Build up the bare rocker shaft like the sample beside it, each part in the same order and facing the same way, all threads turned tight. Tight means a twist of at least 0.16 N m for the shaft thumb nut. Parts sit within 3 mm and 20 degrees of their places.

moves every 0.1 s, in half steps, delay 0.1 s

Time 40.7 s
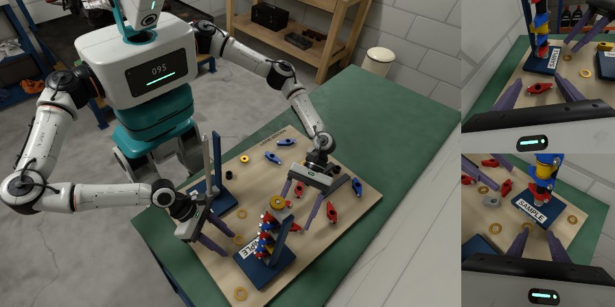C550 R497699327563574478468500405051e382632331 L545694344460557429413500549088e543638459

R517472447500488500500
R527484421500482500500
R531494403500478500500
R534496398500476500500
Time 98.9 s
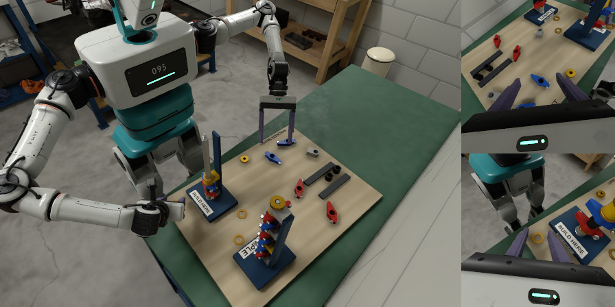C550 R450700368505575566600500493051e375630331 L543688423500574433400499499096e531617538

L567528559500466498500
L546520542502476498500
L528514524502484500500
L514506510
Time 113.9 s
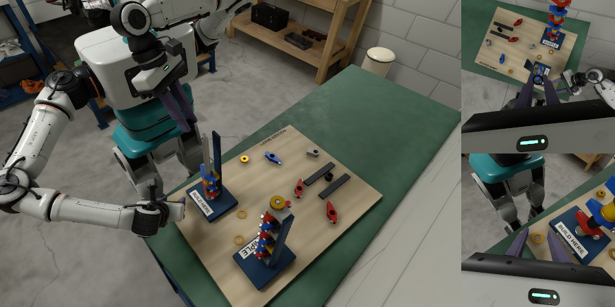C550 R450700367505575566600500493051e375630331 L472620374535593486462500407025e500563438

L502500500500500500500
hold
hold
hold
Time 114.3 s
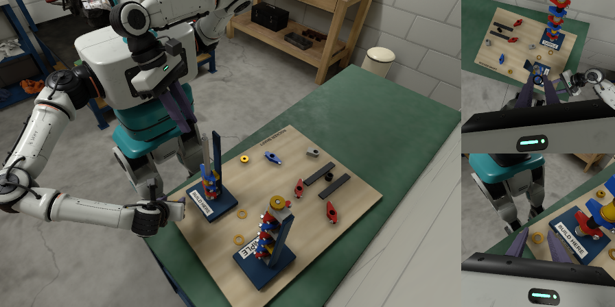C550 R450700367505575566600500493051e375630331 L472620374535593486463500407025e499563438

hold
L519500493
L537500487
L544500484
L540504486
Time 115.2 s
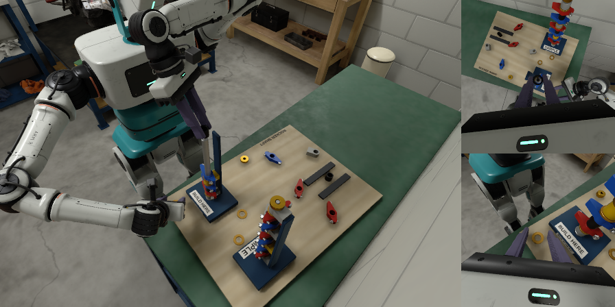C550 R450700367505575566600500493051e375630331 L481623371535593486462500407025e505565438

L500518500
L500518500
L500528500
L500542500
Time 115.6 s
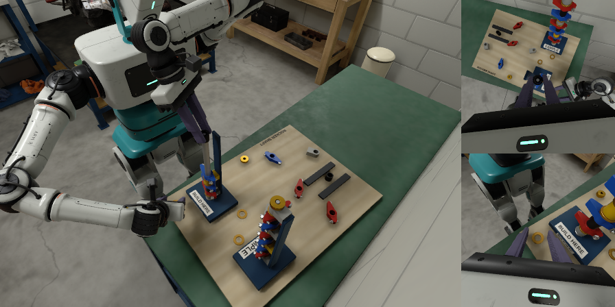C550 R450700368505575566600500493051e375630331 L481627371535593486463500407025e506566438

L500562500
L500578500
L500586500
L498586500
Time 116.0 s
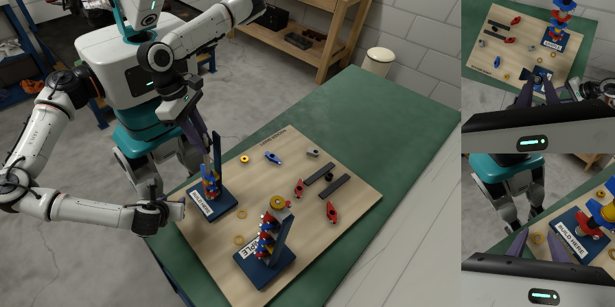C550 R450700367505575566600500493051e375630331 L481640371535593486463500407025e508570435

L498584500
L500580498
L500562498
L500540500
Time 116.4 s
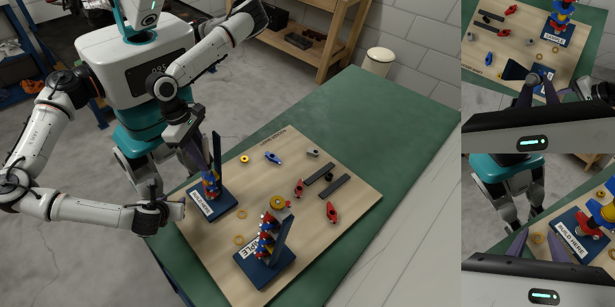C550 R450700368505575566600500493051e375630331 L481659371535593486463500407025e509577431

L498522500
L500510500500500502510
L500504498500500502507
hold
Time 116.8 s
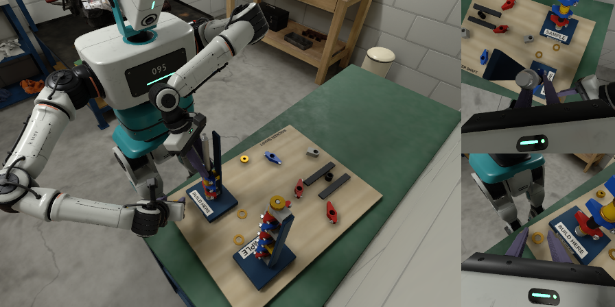C550 R450700368505575566600500493051e375630331 L481664371535593486463500407025e510580429

hold
L500502500
hold
hold
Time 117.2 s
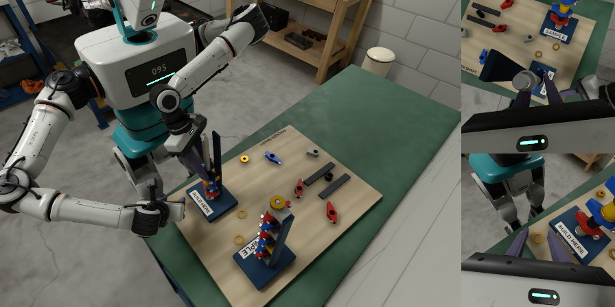C550 R450700367505575566600500493051e375630331 L481665370535593486463500407032e510580429

hold
hold
L488494504
L475486512
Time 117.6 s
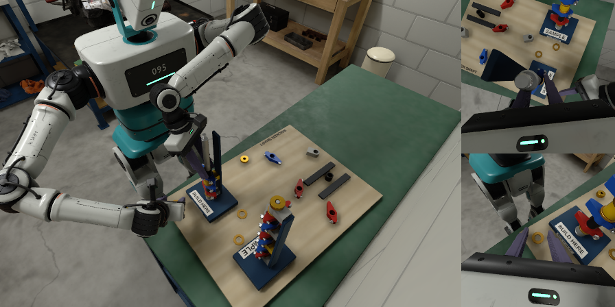C550 R450700367505575566600500493051e375630331 L481665371535593486463500407032e510580429

L463476527500506500500
L466470543500516500514
L499470565500532500500
L539474577500548498500
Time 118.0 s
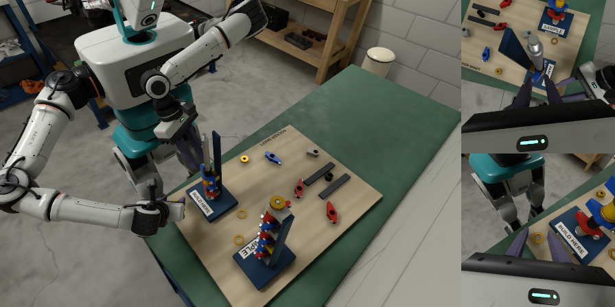C550 R450700367505575566600500493051e375630331 L474659378533593483454500411032e509576431

L574484568498554498500
L594496549498554498500
L608512521499546496500e595536612
L614522494497536494500e574546597
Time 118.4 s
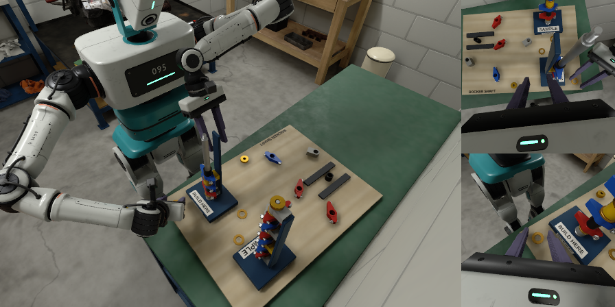C550 R450700368505575566600500493051e375630331 L491657391525592469424499435046e529576453

L616528476495528495500e560554582
L615532470493526495500e547556572
L612536466493524495500e537554561
L610538462491524493500e527550549
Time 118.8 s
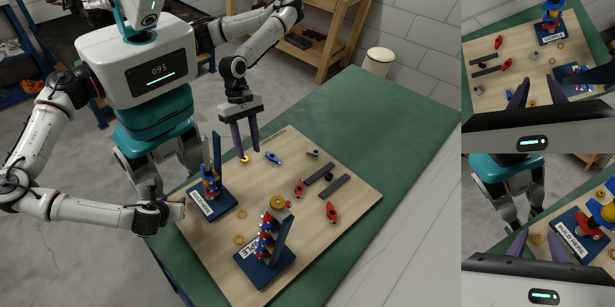C550 R450700368505575566600500493051e375630331 L519664385519589459410499456046e545590475

L607542457489522493500e521550537
L604546453487518496500e516548524
L602548451487518496500e512544510
L600548450487518496500e510544501
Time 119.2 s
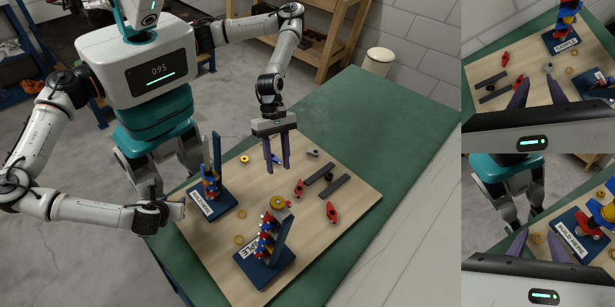C550 R450700368505575566600500493051e375630331 L539673377516586451405499468046e548598480

L600548450487516496500e507542493
L600548448487516496500
L600548448485518496500
L598546448486518498500
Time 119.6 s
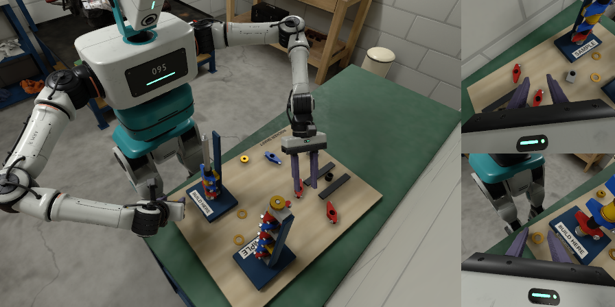C550 R450700368505575566600500493051e375630331 L561684366511581442402500481046e550608478

L586542453488514498500
L573534457490512497500
L554524466492510499500
L535518477494506499500
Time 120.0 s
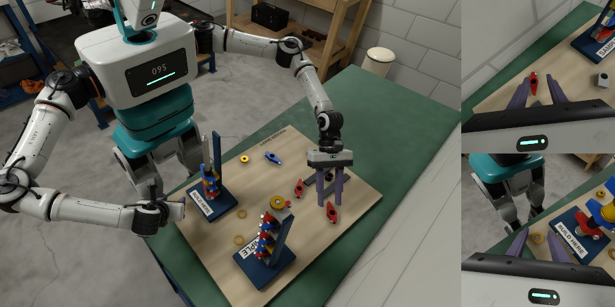C550 R450700367505575566600500493051e375630331 L580693358505576435400500492046e549622470

L516508486
L503500492498500500500
L499498496498500500500
hold
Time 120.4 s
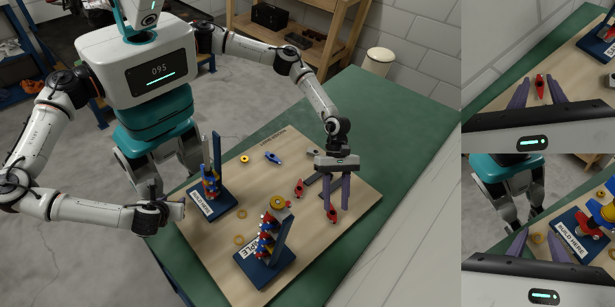C550 R450700367505575566600500493051e375630331 L583694355504574433400500494046e547627465

hold
hold
hold
L498514502
L496528503
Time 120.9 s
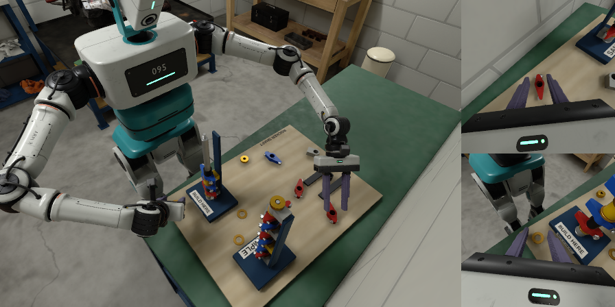C550 R450700367505575566600500493051e375630331 L583695355504574433400500494046e547627465

L498534502
L500528500
L500520500
L500510498500502500460
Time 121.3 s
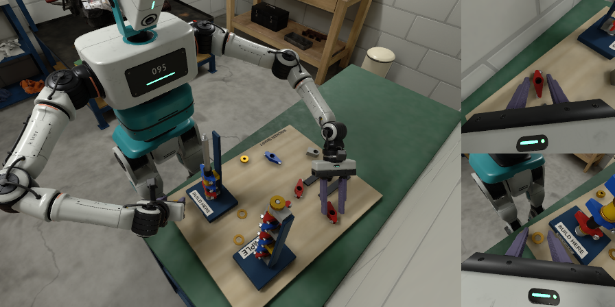C550 R450700368505575566600500493051e375630331 L583701356504574433400500494046e546631465

L500504500500502500460
L500502500500500500460
hold
L500500500500500500471
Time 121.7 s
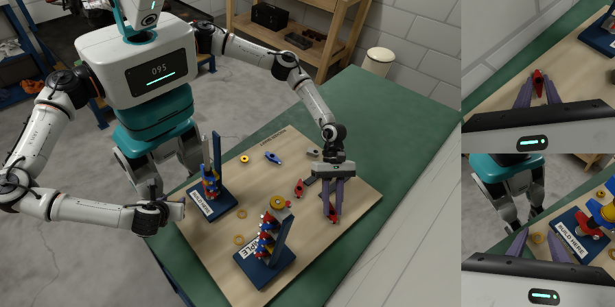C550 R450700368505575566600500493051e375630331 L583702355504574433400500495029e546632464

hold
L500498500
L500488500
L500472502
L495448507500496500500
L486430514500490500500
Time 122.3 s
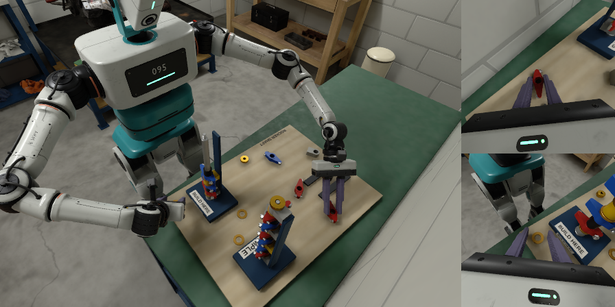C550 R450700367505575566600500493051e375630331 L583700356504574433400500495029e546630465

L470436532500482500500
L451454551502476500500
L434484562500476502500
L422512564501478504500
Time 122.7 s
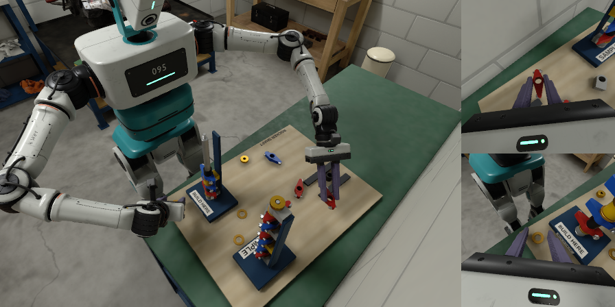C550 R450700367505575566600500493051e375630331 L577687362513574434402501482029e550616477

L417528556501476504500
L417526542500470502500
L419522528500460502500
L423516511500452500500
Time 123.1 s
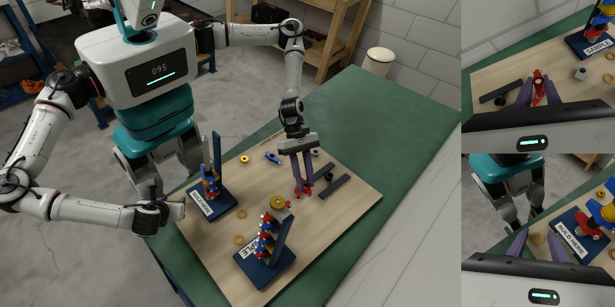C550 R450700368505575566600500493051e375630331 L559691375525575438407500463029e551614486

L429510498498450500500
L440508492498454500500
L455506494500464500500e485514423
L471504496500476500500e486504443
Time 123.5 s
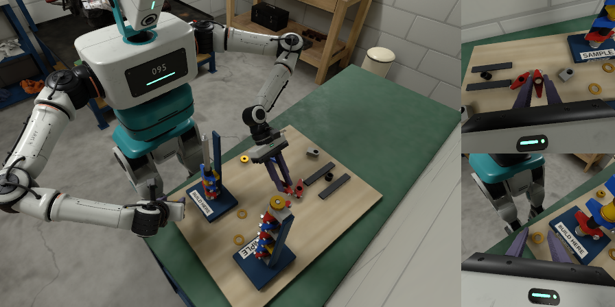C550 R450700367505575566600500493051e375630331 L544694375545574450425500434029e549621472

L486510498500488500500
L494524501500496502500
L500532500
L502532500500500500500
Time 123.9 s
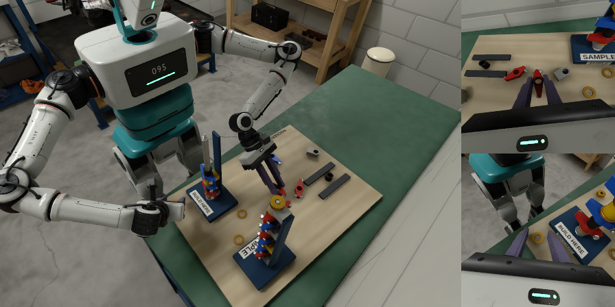C550 R450700367505575566600500493051e375630331 L540697375550574455434500425029e547623464

L498528500
L498516500
L500508500
hold
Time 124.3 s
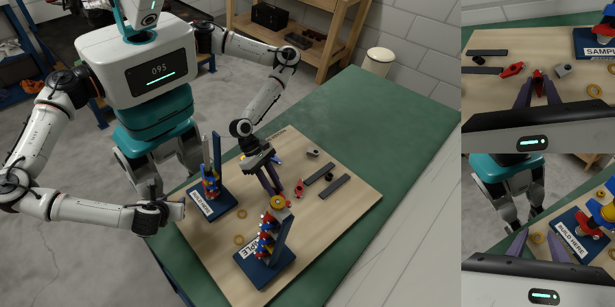C550 R450700367505575566600500493051e375630331 L540702375550574455434500425029e546627463

hold
L500502500500500500514
hold
hold
hold
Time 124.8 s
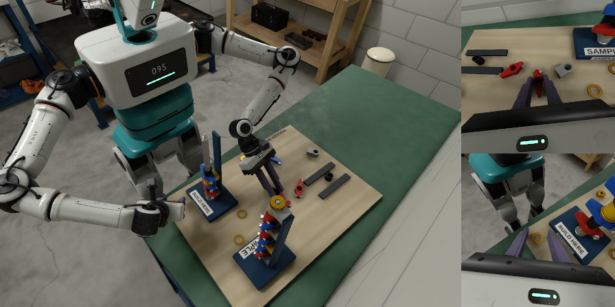C550 R450700367505575566600500493051e375630331 L540703375550574455434500425043e546627463

L500498500
L500488500
L502474500
L504458499502510502500
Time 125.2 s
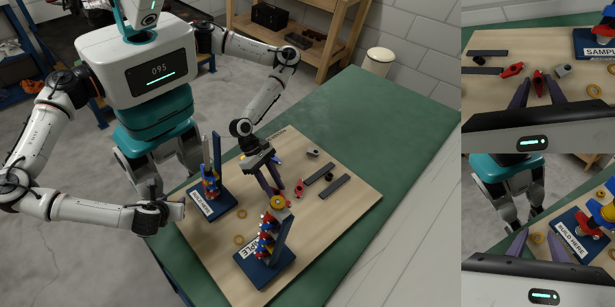C550 R450700367505575566600500493051e375630331 L540701375550574455433500425043e546627463

L508448501505522505540
L514458500509536509540e516452554
L518476501514548510540
L518484501515554508540
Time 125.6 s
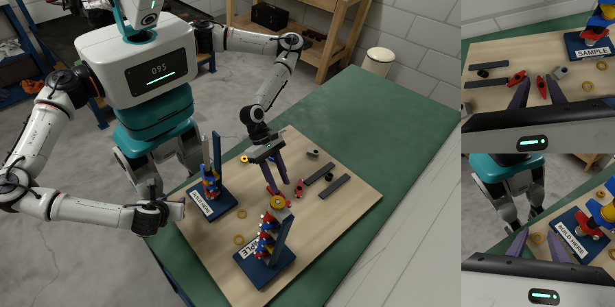C550 R450700368505575566600500493051e375630331 L542692375537579451420500440051e549619471

L516486502515556506534
L506490499513556504500
L496496499511556505500
L484504498508556503500
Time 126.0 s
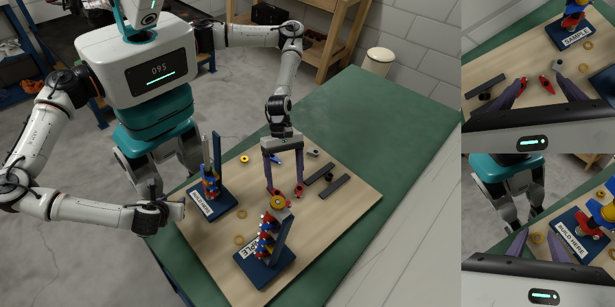C550 R450700368505575566600500493051e375630331 L544689375512585449403500478096e550613480

L475508497506556499500
L473514498502558498500
L477514497496558501500
L482514499490556503500
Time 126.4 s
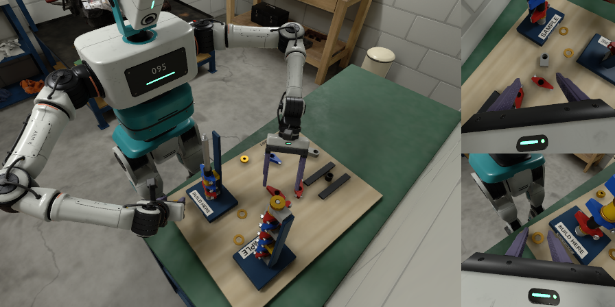C550 R450700367505575566600500493051e375630331 L540691374490587451402500520096e550614480

L486512500485554506500
L490510501481550509500
L494510503479544511500
L496508503483534510500
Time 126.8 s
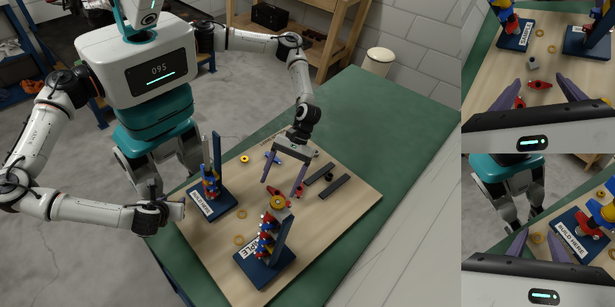C550 R450700368505575566600500493051e375630331 L537694374466579450417499555096e550623481

L496504503489522506500
L498500500494510503500
L500500500
hold
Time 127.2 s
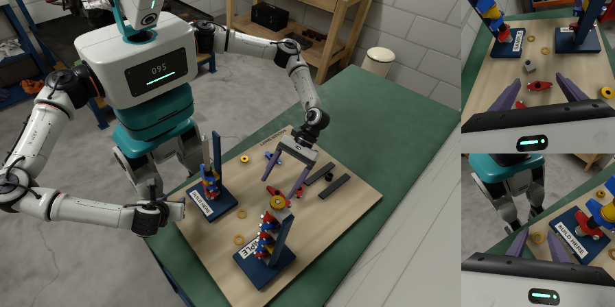C550 R450700367505575566600500493051e375630331 L537694375455574450425500566096e549629480

hold
hold
L498516500
L498530500500498498500
L498534500
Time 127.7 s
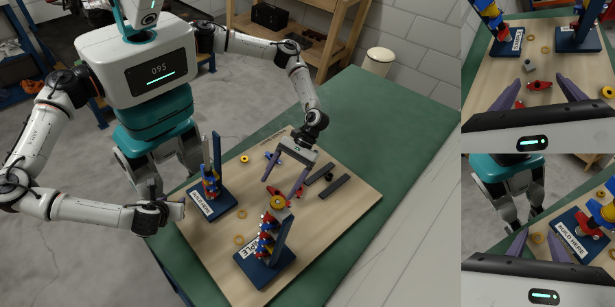C550 R450700367505575566600500493051e375630331 L536697375456574450425500566096e549629480

L500528500
L500520500
L502510500500500500460
L500504500502500500460
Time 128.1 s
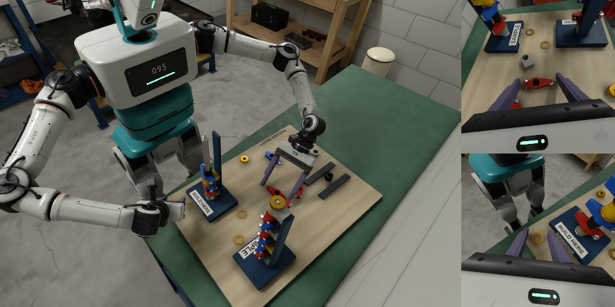C550 R450700367505575566600500493051e375630331 L536702375456574449425501566096e549632480

L500502500502500500460
L500500500500500500460
L500500500500500500490
L500500500500500500490
L500498500500500500490
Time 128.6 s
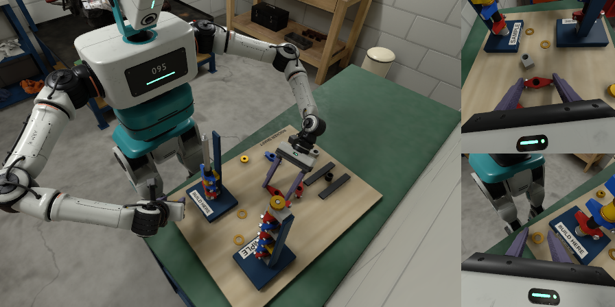C550 R450700368505575566600500493051e375630331 L536702375456575450425500566078e549632479

L500488500
L500472500
L498446500e506470511
L490424501e508460511
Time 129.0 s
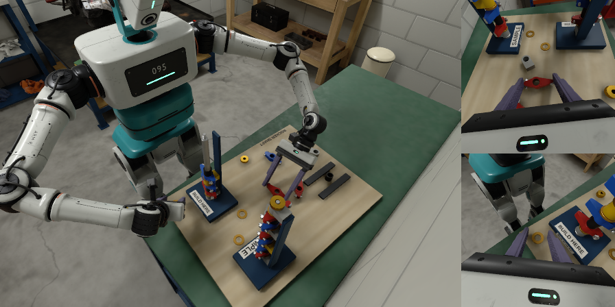C550 R450700367505575566600500493051e375630331 L536698375457575450424500566078e549631480

L472410502500502502500e506458515
L456402502500504502500e504458516
L446398504500504500500e504454512
L444396504500504500500e501456508
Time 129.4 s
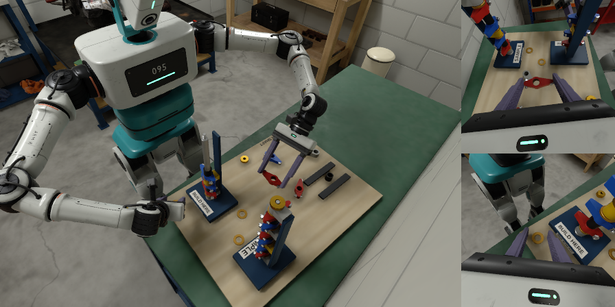C550 R450700367505575566600500493051e375630331 L529678375456574450425500567078e550622483

L442398506500506502500e500460502
L442398504e498454500
L440398504500504500500
L440398504500506500500
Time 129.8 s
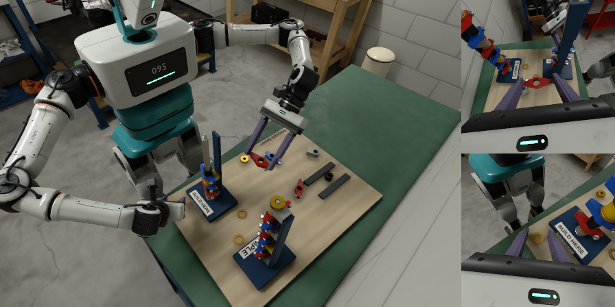C550 R450701368505575566600500493051e375630331 L517656376454575451427500568078e550612484

L440396502500506500500
L442400504500506502500
L438402505500506502500
L436406503500508500500
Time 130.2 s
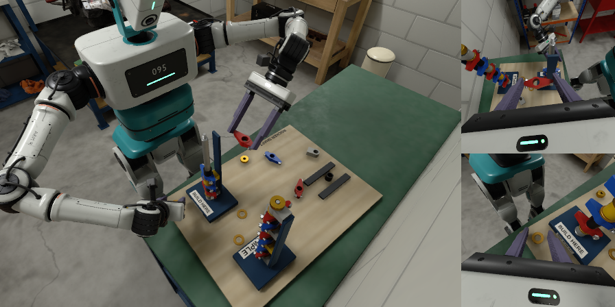C550 R450700367505575566600500493051e375630331 L504634377452575454430500571078e549602481

L430426502500512500500
L429452500498514500500e486466470
L443476498498512502500
L464492499500508502500
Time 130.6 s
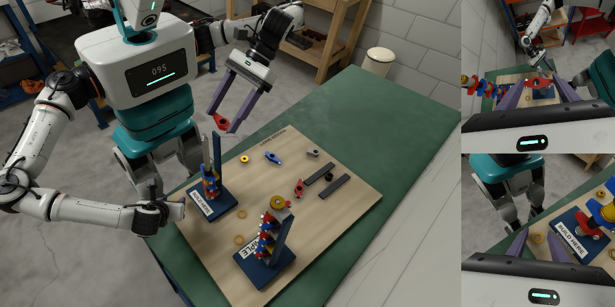C550 R450700367505575566600500493051e375630331 L489620377449575458437501577077e546594474

L484498498
hold
hold
hold
hold
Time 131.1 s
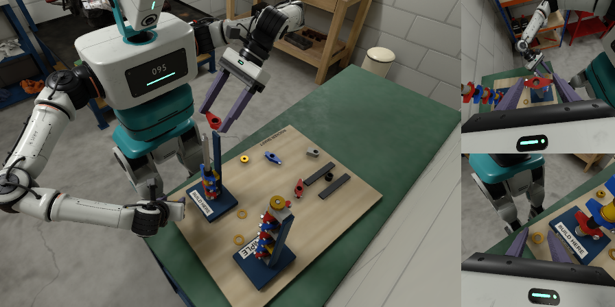C550 R450700368505575566600500493051e375630331 L486619377447575459438500579077e545592472

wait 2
L486502488
L474502475498498500500
L468502470498496500500
L470504472500496500500
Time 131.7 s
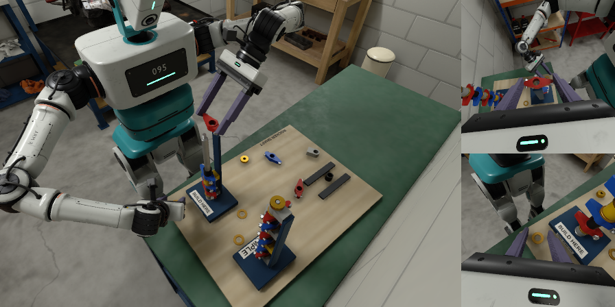C550 R450700368505575566600500493051e375630331 L483620374448574459438500578077e544592469

L479512483
L493522495
L500524502
L502520502
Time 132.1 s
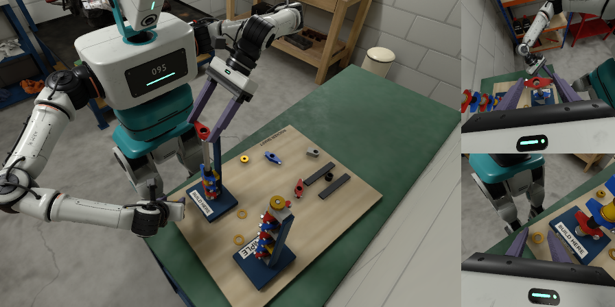C550 R450700367505575566600500493051e375630331 L478622370449575458437500577077e543592465

L500516500
L500518500
L500530500
L502548500
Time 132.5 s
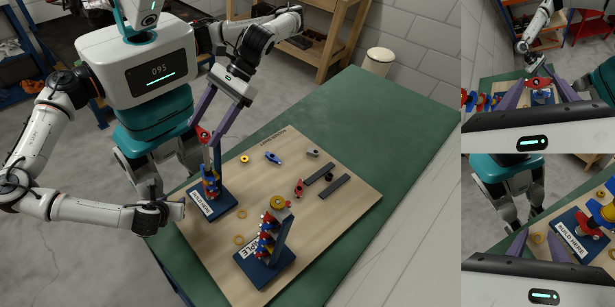C550 R450700367505575566600500493051e375630331 L479626371448574458437500577078e544594466

L502570500
L502588500e511532507
L502596498e511534507
R500502500 L502592498
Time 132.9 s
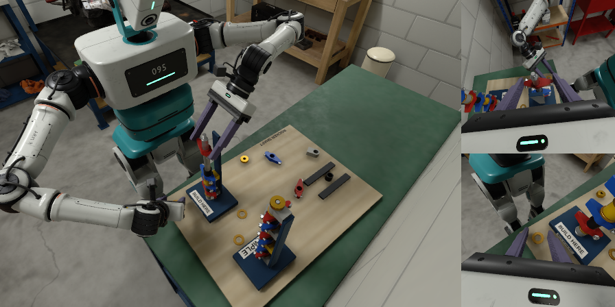C550 R450700368505575566600500493051e375630331 L479641371448574458437500577077e546600466

R502510502 L502570500
R503518504502500500500 L502544500
R503516504 L502524500
R500508502500500500460 L502512498500500500514
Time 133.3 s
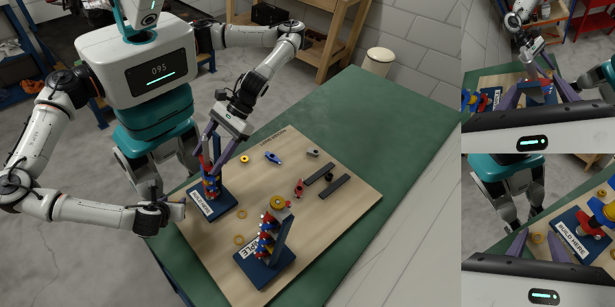C550 R451702368505574567600500493051e376631331 L479657371448574458437500577078e547606466

R500504500500500500460
R500502500500500502460
R502502500500500500463
R500500500 L502500502
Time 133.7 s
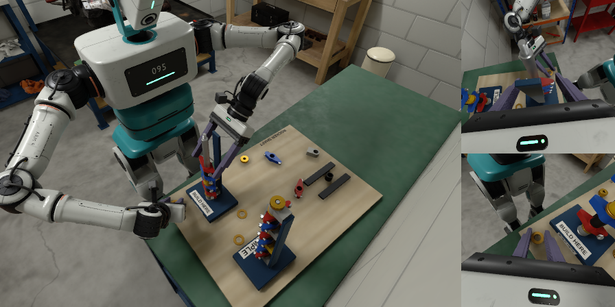C550 R451703368504574567600500493033e376631331 L479658370448574458437500577092e547607466

R500490500 L509496509
R500474500 L519492518
R502448500500502500500 L534486529
R506428499500506500500 L548484538500498498500
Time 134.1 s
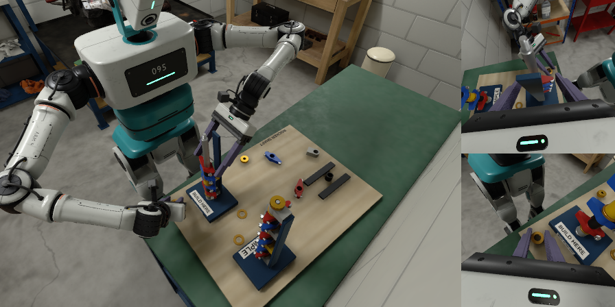C550 R451701368505574567600500493033e376630331 L481658372448574458437500577092e548607469

R516408500500516500500 L560492536501496496500
R528398500500526502500e480456499 L568504527507494493460
R536392499500534500500e476450499 L577534499514486486460
R538390499502536500500 L581564472521478479460e493486465
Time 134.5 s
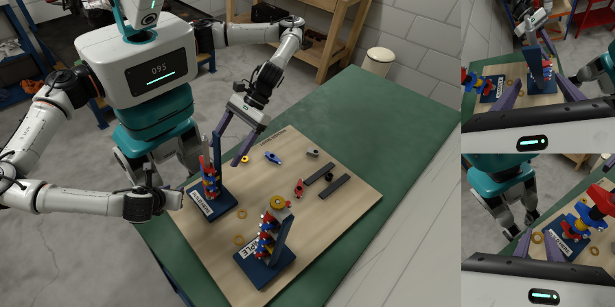C550 R454682368512575565598500481033e372623331 L493656379452576457434500575092e550607479

R536388497502538500500 L577580457527476476500e487484435
R538386497502538500500 L574580449527476474500e480484418
R538388497502538500500 L565586448527476474471e473494407
R538388497502536500500 L561586447529476476500e463502398
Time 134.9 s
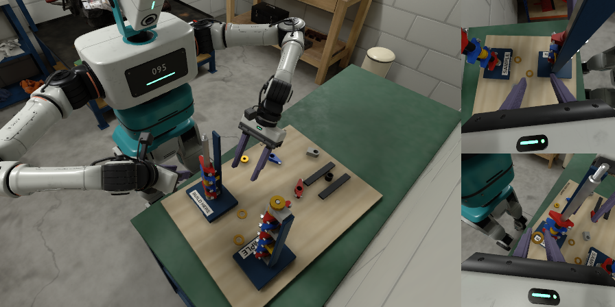C550 R462657367530575559589500454033e367612331 L510671372471590467423499564053e547605467

R536390497500536500500 L559584449531472477500
R534392497500536500500 L558578453533470477500
R530404496500532498500 L551562462530472482500
R526422496500528498500 L540546472524476486500
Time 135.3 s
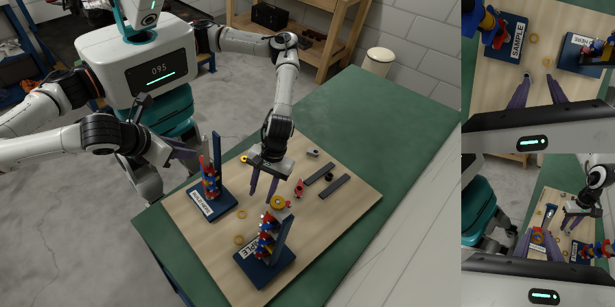C550 R470633367545575549573501432033e367602333 L524689361491599486412499547046e537608444

R520446497502520500500 L528530482517482490500
R512466498502512500500 L517518490509488493500
R504484499 L507508495503494495500
L502504498
